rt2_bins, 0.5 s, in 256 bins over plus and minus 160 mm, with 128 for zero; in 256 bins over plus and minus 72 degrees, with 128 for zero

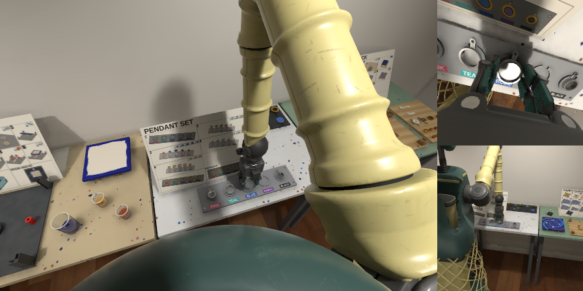R 496 -261 875, -2 -1 -100, 1 -100 1, 47. Base. Head -16 51. Camera 123 -22 1636, 60 -17 -78, -28 -96 0

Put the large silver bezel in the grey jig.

0 128 131 122 127 128 128 161 128 128 128 128 128
